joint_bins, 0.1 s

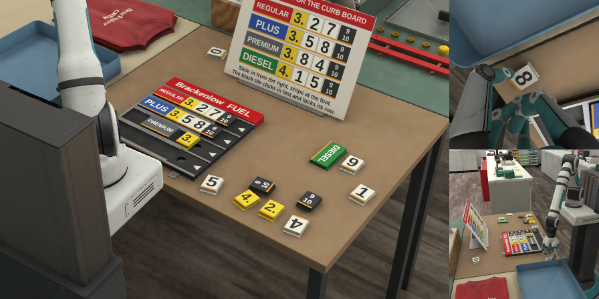R joints -46 34 111 1 35 126, 404 360 42, 0 1 -100, 15 -99 -1, 55, tips 0 -41 147, -20 7 93, 19 27 147, -19 26 147, 13 4 121. Torso joints 665. Base. Camera -823 -895 1280, 65 42 -63, 54 -84 0

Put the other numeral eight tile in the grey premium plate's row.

128 129 128 128 127 128 88 128 128 128 128 128 128 128 128 128 128 128 128 128 128 128 128 128 128 128
